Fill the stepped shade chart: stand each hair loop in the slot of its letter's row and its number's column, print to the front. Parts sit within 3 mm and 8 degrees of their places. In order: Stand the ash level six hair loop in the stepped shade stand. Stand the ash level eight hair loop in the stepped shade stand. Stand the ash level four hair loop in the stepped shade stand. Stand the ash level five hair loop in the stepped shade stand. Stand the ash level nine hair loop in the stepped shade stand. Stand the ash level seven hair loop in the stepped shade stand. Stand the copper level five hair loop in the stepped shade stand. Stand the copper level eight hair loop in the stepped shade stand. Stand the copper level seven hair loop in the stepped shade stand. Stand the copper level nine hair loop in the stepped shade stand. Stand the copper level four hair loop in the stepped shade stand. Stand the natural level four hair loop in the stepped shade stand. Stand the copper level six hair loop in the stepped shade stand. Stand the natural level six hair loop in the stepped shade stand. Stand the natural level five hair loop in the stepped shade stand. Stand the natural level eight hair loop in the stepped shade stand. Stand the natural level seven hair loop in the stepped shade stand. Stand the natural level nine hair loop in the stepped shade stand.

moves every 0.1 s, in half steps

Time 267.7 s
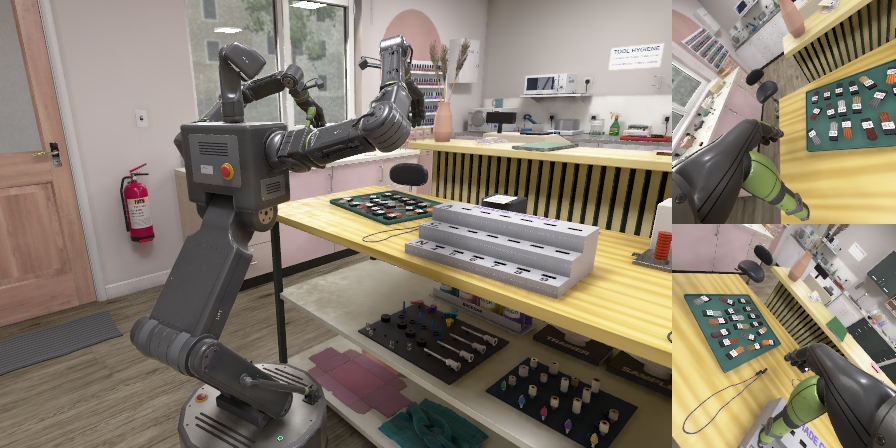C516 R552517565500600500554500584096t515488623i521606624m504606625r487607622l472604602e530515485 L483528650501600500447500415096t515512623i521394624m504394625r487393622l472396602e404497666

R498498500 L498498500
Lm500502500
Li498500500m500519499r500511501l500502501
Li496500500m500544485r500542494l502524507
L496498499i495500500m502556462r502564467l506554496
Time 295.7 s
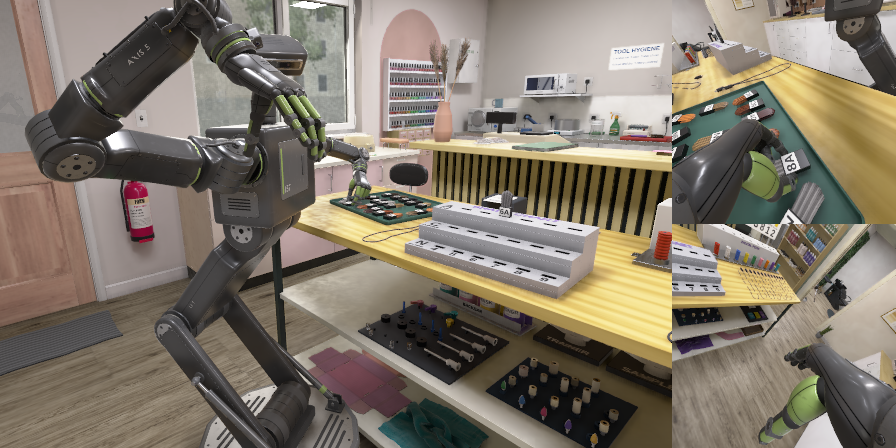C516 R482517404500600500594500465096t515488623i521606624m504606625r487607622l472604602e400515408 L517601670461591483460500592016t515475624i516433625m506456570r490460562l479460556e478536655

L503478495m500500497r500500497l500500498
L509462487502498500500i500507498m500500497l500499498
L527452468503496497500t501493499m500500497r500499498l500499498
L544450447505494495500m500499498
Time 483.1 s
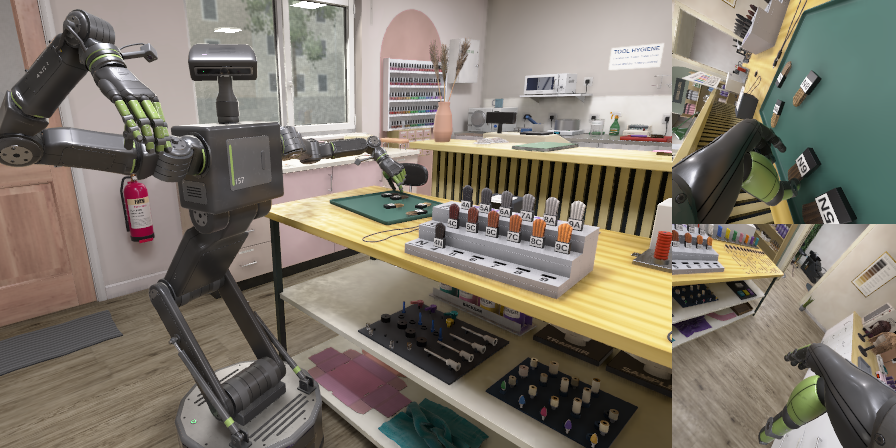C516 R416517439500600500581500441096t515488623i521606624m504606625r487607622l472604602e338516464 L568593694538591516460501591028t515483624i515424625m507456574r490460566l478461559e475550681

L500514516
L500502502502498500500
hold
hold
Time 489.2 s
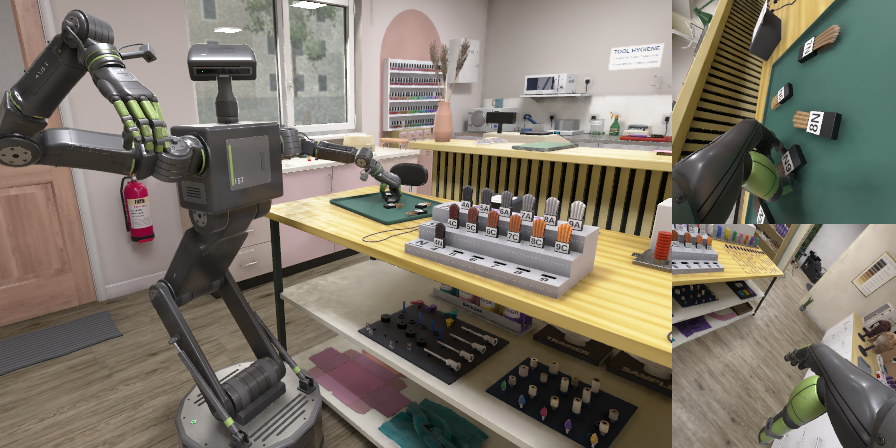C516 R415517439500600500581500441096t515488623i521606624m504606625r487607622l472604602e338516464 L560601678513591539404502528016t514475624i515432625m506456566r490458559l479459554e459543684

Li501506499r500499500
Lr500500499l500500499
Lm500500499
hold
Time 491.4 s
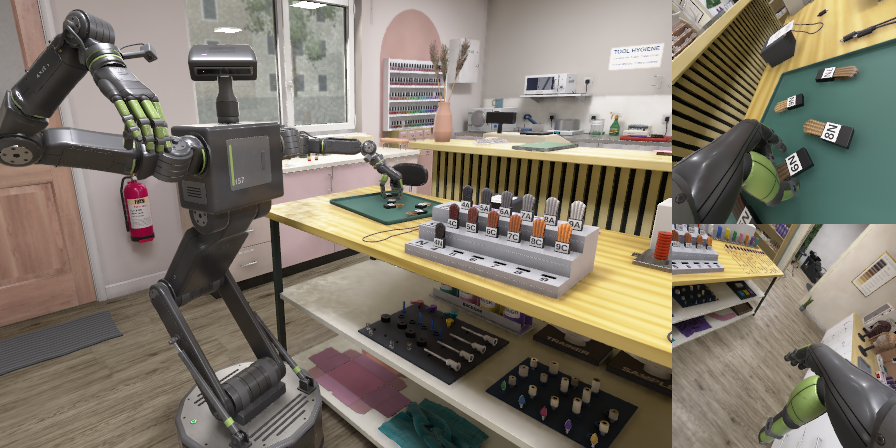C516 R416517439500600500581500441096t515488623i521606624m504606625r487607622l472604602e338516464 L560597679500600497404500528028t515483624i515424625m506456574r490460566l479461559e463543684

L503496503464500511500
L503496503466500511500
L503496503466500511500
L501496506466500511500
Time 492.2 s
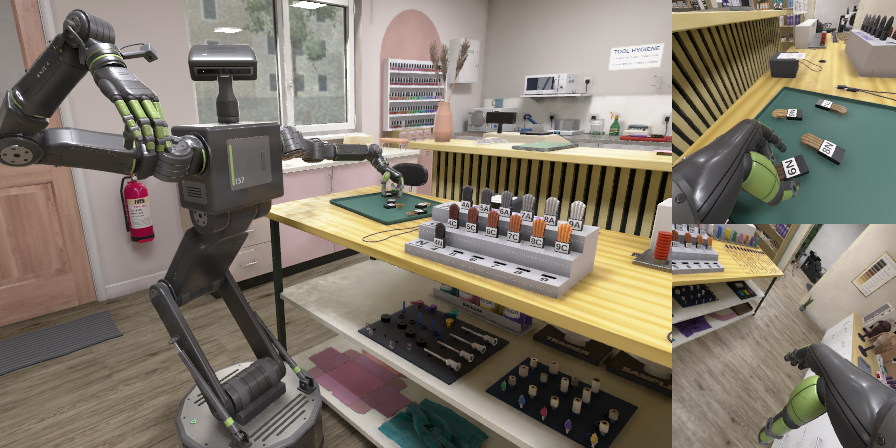C516 R416517439500600500581500441096t515488623i521606624m504606625r487607622l472604602e338516464 L560596679484584449404499528028t515483624i515424625m506456574r490460566l479461559e479549681

hold
L498498499500500500500
hold
hold
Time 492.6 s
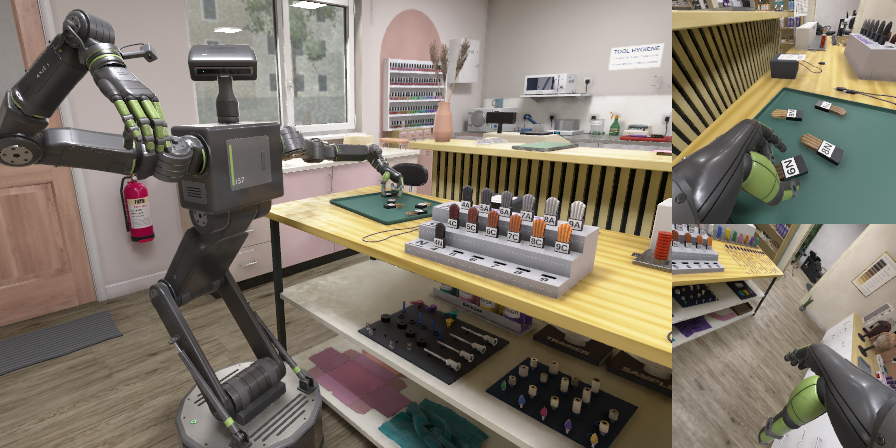C516 R416517439500600500581500441096t515488623i521606624m504606625r487607622l472604602e338516464 L560596679484584448404500528028t515483624i515424625m506456574r490460566l479461559e479550680

L503504497
L505508497
L504514499
L502520500
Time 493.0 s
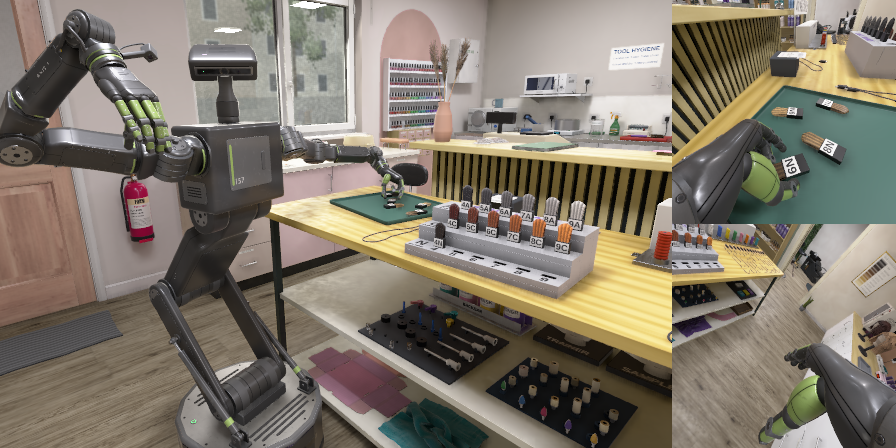C516 R416517439500600500581500441096t515488623i521606624m504606625r487607622l472604602e338516464 L561598679484584448404499528028t515483624i515424625m506456574r490460566l479461559e480550680

L501518498
L501510498t500494500i499506500
L501504498t500498500i500502500
Lt500494499i500506499m500500499r500500499l500500499
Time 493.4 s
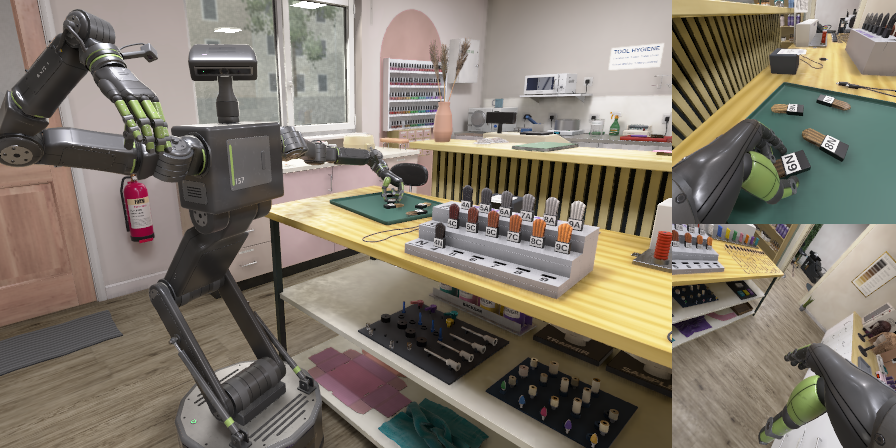C516 R416517439500600500581500441096t515488623i521606624m504606625r487607622l472604602e338516464 L561601679484584448404499528023t515480624i515427625m506456574r490460566l479461559e481551680

Lt500496500i500505500m500500501r500500501l500501500
L500500498
Li500504501m500500501r500500501l500500501
Lt500497501i500505500
hold
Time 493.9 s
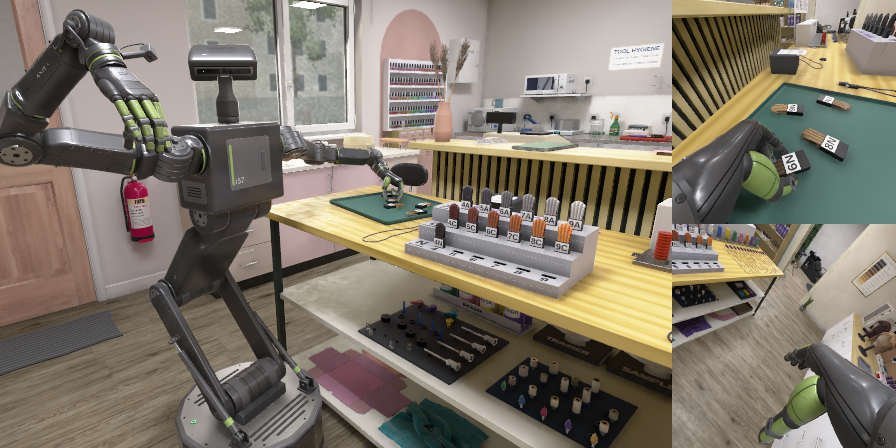C516 R416517439500600500581500441096t515488623i521606624m504606625r487607622l472604602e338516464 L561601679484584448404500528017t515476624i515431626m506457574r490460566l479461560e480551680

Lt500499500
Lt500495498i501507498m500500499r500500499l500500499
L501500498t500491497i501511497m500500497r500500497l501500497
L501496498t500489497i501513496
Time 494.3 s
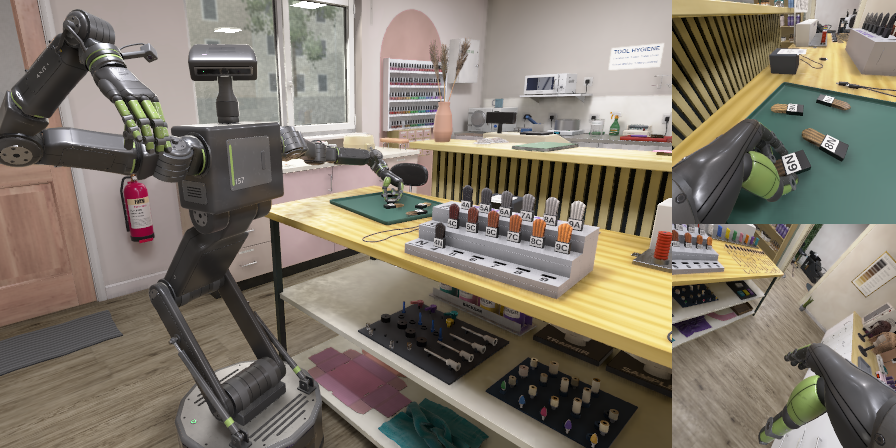C516 R416517439500600500581500441096t515488623i521606624m504606625r487607622l472604602e338516464 L561601679484584448404499528016t515475624i515434625m506457573r490460565l479461559e481551680

L502480491502502500500t500492498i501508498m500500497r500500497
L504462483504502501500t500496499i501504499m500500497r500500497l500500497
L508450461509504502500m500500497
L514446434515508502500m500500497r500500497
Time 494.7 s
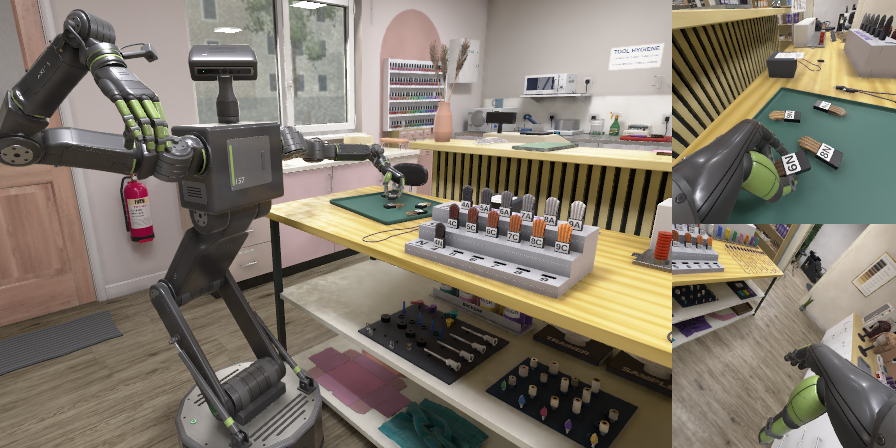C516 R416517439500600500581500441096t515488623i521606624m504606625r487607622l472604602e338516464 L561596677483585450404498529016t515476624i515434625m506456570r490460562l479461556e479548681

L515450414519510503500t500494499i500505499m500500497r500499498l500499499
L513456399521510503500t501493499i501507499l500499499
L510462394521510501500t501492499m500499498r499499498l500499499e506482500
L507468393521510501500t501491499i501509498m500499498r499499498l500499498
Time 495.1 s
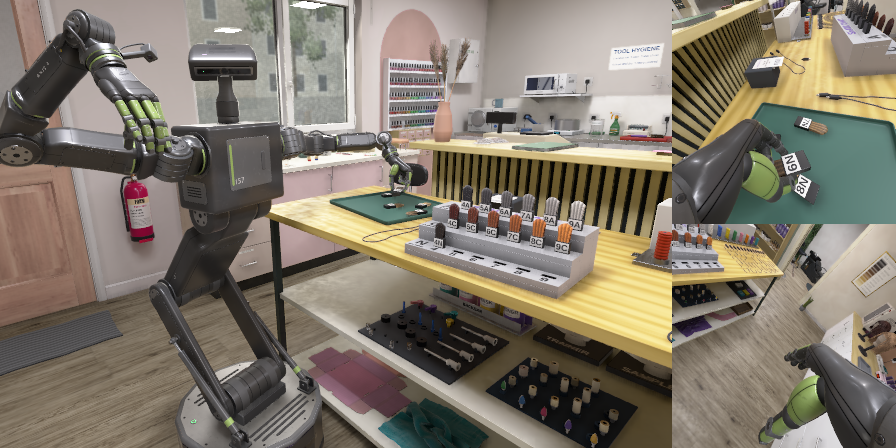C516 R416517439500600500581500441096t515488623i521606624m504606625r487607622l472604602e338516464 L564585655478592467407491536016t515475624i515433626m506456566r490459560l479460554e479542682

L505470391518512499500t501490498i501510497m500499498r500499498
L503472390518512497500t501489498i501512497m500499497r500499498l500499498
L503474392520512497500r500499498
L503474392519512495500t501489497
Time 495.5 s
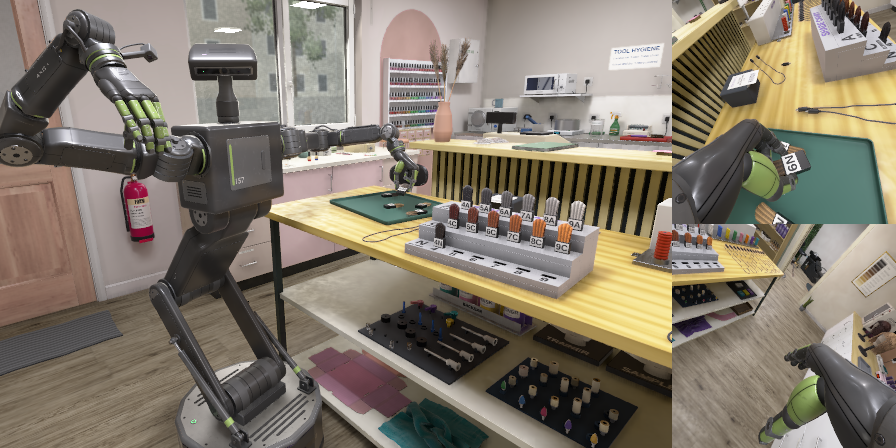C516 R416517439500600500581500441096t515488623i521606624m504606625r487607622l472604602e338516465 L566579632477596483411486542016t515475624i515434625m506455563r490458557l478459552e486538680

L503474392517514494500t501491498i502509498
L501476392517514494500t500494499i501505499
L501476390519512493500t500496499m500501501r500500501
L501476390518512491500i500505499m500501502l501501501
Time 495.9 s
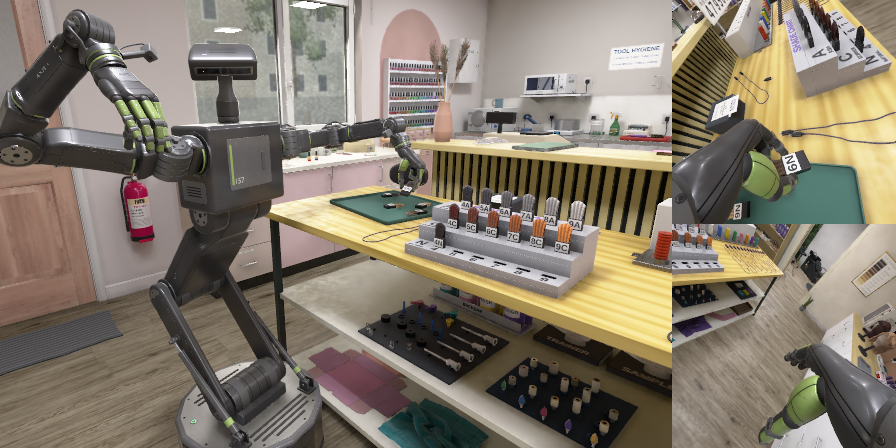C516 R416517439500600500581500441096t515488623i521606624m504606625r487607622l472604602e338516465 L566574609481598499414484549016t515475624i515433626m506455563r490458557l478458551e501534673

L501476392518512489500m500501503r500500502l501501502
L499478393517512487500
L499478393517514487500
L501478392517514487500e573478415
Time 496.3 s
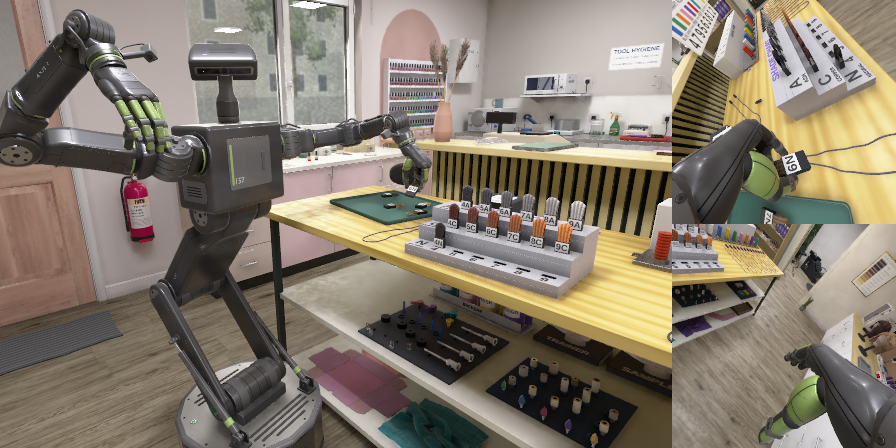C516 R416517439500600500581500441096t515488623i521606624m504606625r487607622l472604602e338516465 L567569585491599514418484555016t515476624i515433626m507456566r490458559l479459553e518531659

L504478394517512485500e566472413
L504480394516512483500
L504484394516512483500
L504484394516512481500
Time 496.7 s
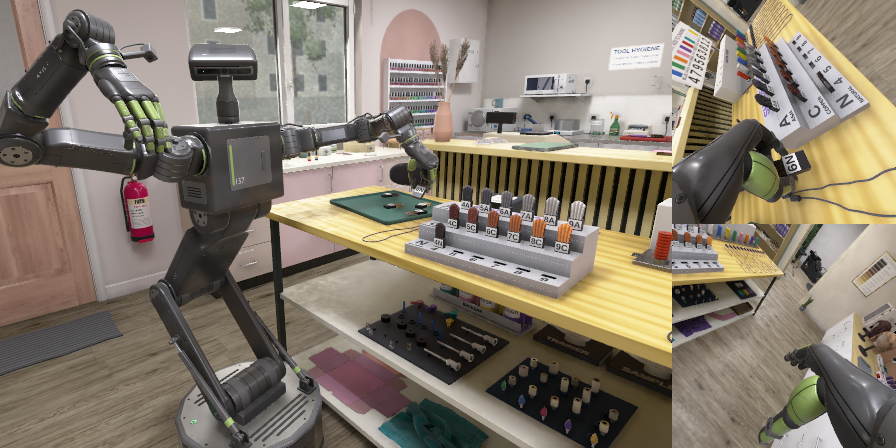C516 R416517438500600500581500441096t515488623i521606624m504606625r487607622l472604602e338516464 L568565562504596527422486561016t515476624i515433626m507456566r490458559l479459553e532526638

L505484393515512480500
L508486395517512479500
L512490396517510479500t501494499m500500501r500501501l500500501e515476382
L516496395515510478500e505480385
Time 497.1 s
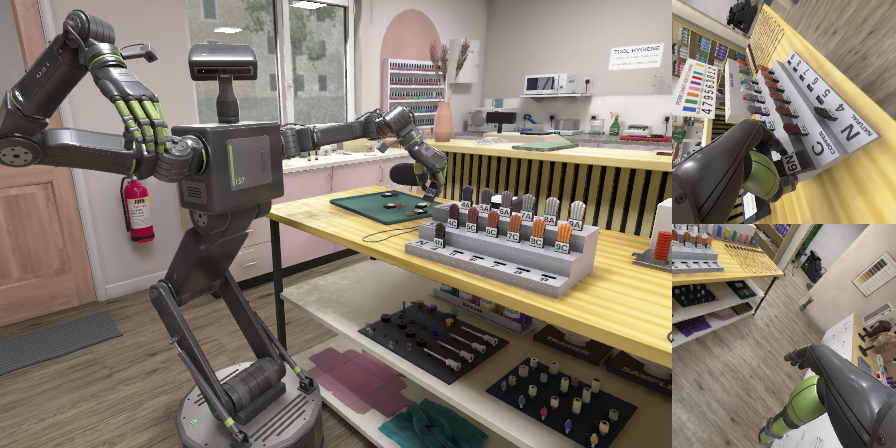C516 R416517438500600500581500441096t515488623i521606624m504606625r487607622l472604602e338516464 L571562538520590539425489566016t515476624i515433626m507456566r490458559l479459553e538521612

L525502398514510476500t501493499i501507499r499500500e497490385
L533512403516510475500t500492498i501508498m500499499r500499498l500500499e490502389
L538524406516510475500t500491498i501509497m500499498l500499498e482510391
L539534409516510473500t500490498i501510497r500499498
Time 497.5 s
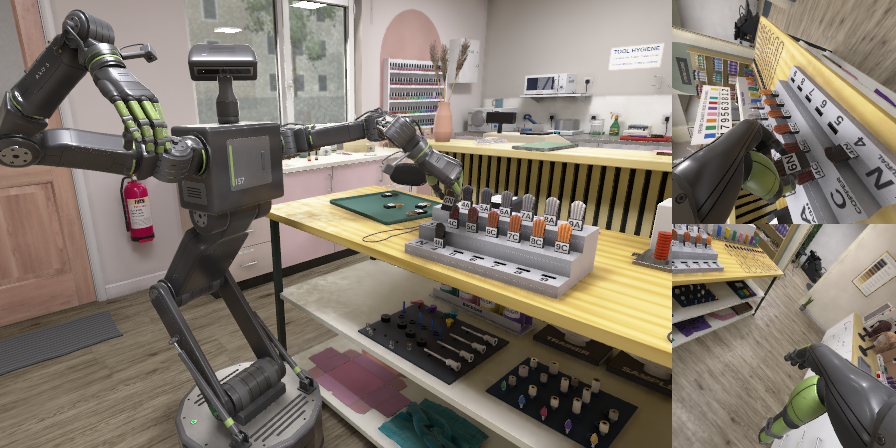C516 R416518438500600500581500441096t515488623i521606624m504606625r487607622l472604602e338516464 L579565516538579548428493569016t515475624i515434625m507455565r490458558l478459553e536521587

L536548416515508471500t501489497i502511497m500500498r500499498l500499498
L534560423515508471500
L529568437516508473500
L524570450514506476500t501489498
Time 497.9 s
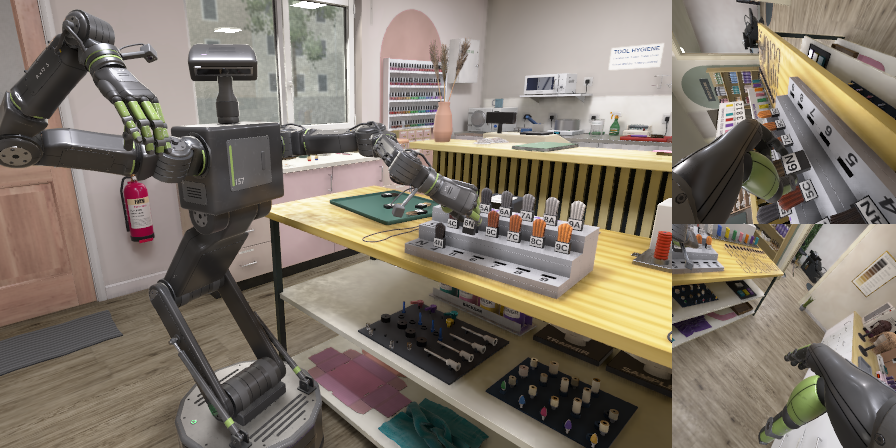C516 R416518438500600500581500441096t515488623i521606624m504606625r487607622l472604602e338516464 L587577499556563555431497573015t515475624i515434625m507455563r490457556l478458551e528530564

L520560472508504483500
L516546490504502491500
L511524501501502496500
Lt501493499i501507499
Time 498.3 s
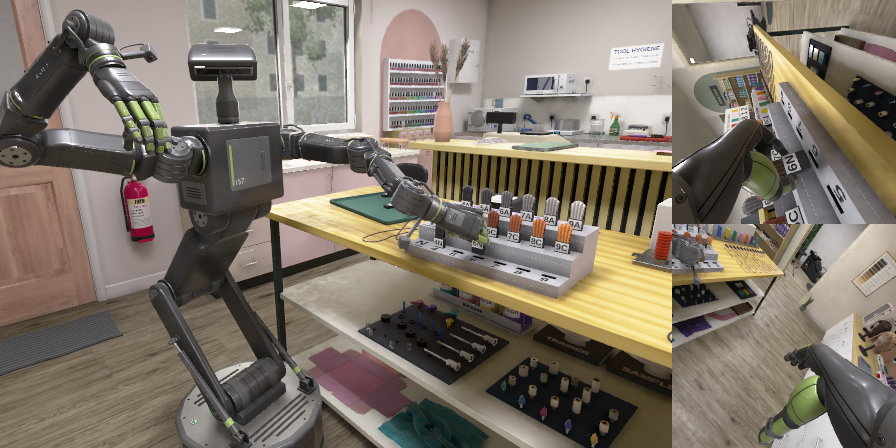C516 R416518438500600500581500441096t515488623i521606624m504606625r487607622l472604602e338516464 L590586494561555557432499574015t515475624i515434625m507455563r490457556l478458551e523539556

Lt500496499i500504499l501500501
Lm500500502r500501502l501501502
Li500505499
Lm500500503r500501502
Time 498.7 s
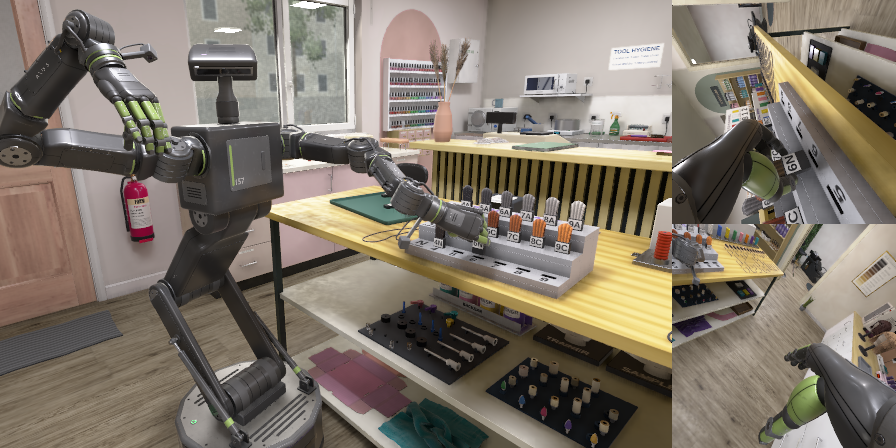C516 R416518438500600500581500441096t515488623i521606624m504606625r487607622l472604602e338516464 L590586494562555556433500574016t515475624i515433625m507455565r490458558l479459553e523539556

L499500504
L500498506
hold
hold
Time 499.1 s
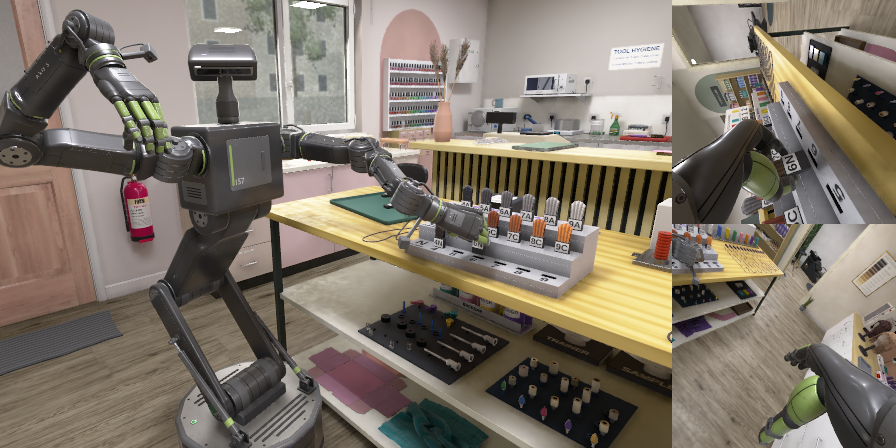C516 R416517438500600500581500441096t515488623i521606624m504606625r487607622l472604602e338516464 L590587495562555556433500574016t515475624i515433626m507456566r490458559l479459553e523539557

hold
L499502502
L499506504500500498500
L499508504
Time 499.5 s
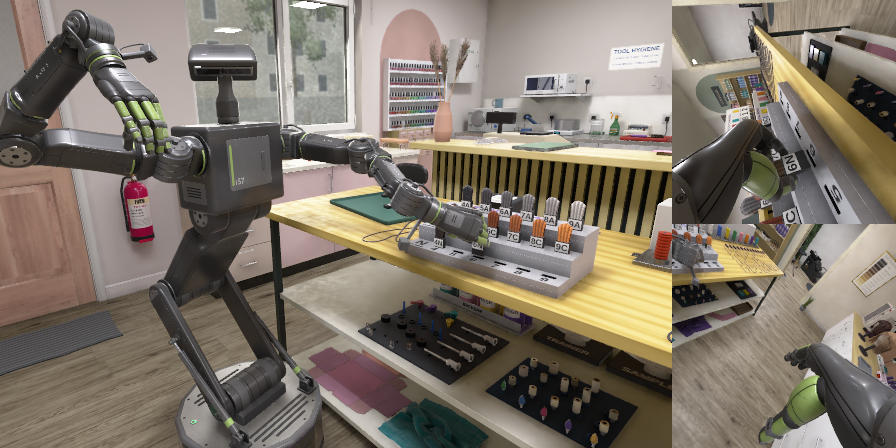C516 R416518438500600500581500441096t515488623i521606624m504606625r487607622l472604602e338516464 L590588495562554556433500574016t515475624i515433626m507456566r490458559l479459553e523539557

L499510504500502498500
L499510504
L501510504
L500508502
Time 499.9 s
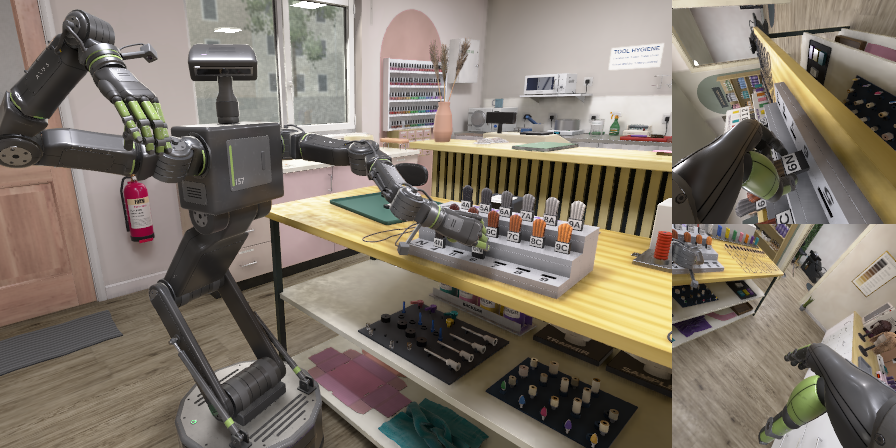C516 R416518438500600500581500441096t515488623i521606624m504606625r487607622l472604602e338516464 L590590495563554556433501575016t515475624i515433626m507456566r490458559l479459553e523541557

L499508502
L499508502
L499508502
L499508502e494500493
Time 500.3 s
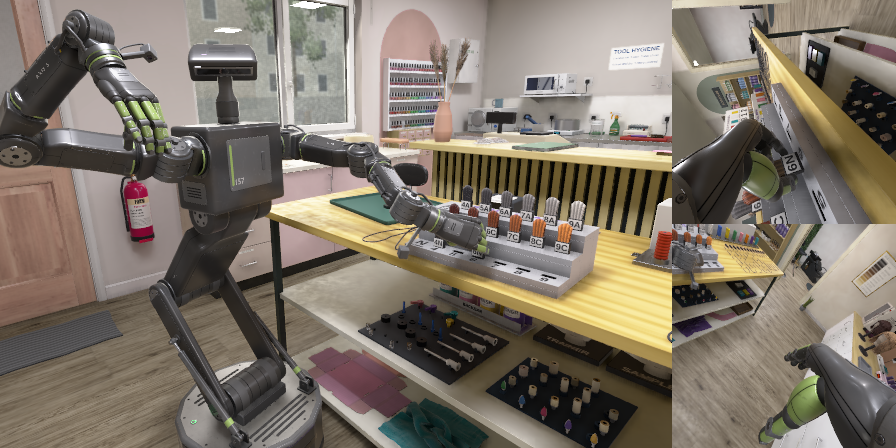C516 R416518438500600500581500441096t515488623i521606624m504606625r487607622l472604602e338516464 L590593495563554556433501575016t515475624i515433626m507456566r490458559l479459553e523542557

hold
hold
L501498504
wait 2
Li501504499r500500501l500500501
Lt500498500i500502500
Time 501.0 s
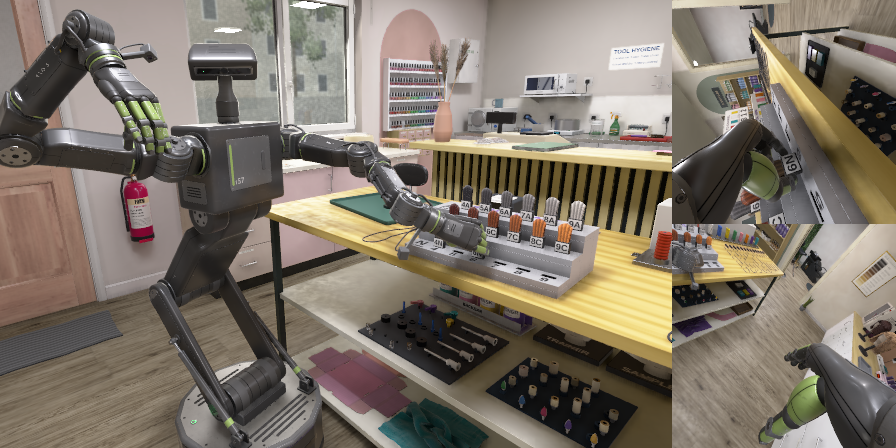C516 R416518438500600500581500441096t515488623i521606624m504606625r487607622l472604602e338516464 L590593495563554556433501575016t515475624i515433626m507456566r490458559l479459553e523542556

Lt500501500i500499500r500500499l500500499
Lt500503500i500497500r500500499l500500499
Lt500505500i500496500
hold
